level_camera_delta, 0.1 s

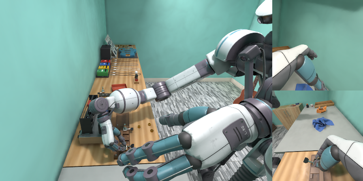R -54 676 585, 58 80 12, -16 26 -95, 0, tips 23 42 153, 24 71 155, 9 55 82. L 35 232 221, -70 56 44, 56 5 83, 119, tips 21 14 152, 30 -130 154, 6 -130 154. Base. Camera 738, 1 49 87, 100 -3 0

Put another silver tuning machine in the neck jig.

R503504504494500504501t500505499i501493498m500500500 L500500500 B500500500
